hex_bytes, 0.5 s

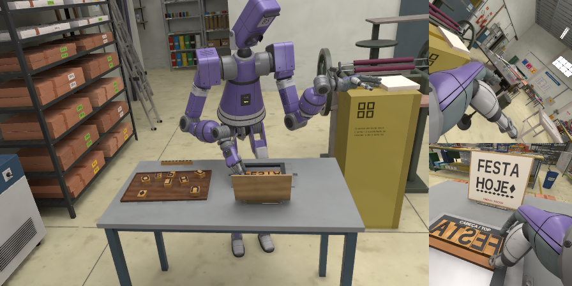R 71 781 1340, 48 88 -5, -11 0 -99, 36, tips 14 11 125, 15 79 125, 7 45 63, -11 44 55. L 667 433 1424, 77 14 -62, -63 6 -77, 96, tips 15 12 123, 21 -106 124, 4 -106 125, -13 -107 122. Base. Camera 820, -4 42 91, 100 9 0

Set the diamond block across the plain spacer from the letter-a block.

844801784800800800A207FF8268008008008008007EE88780B7CE886800800800800800800000800800800800800800800800800800800800800800800
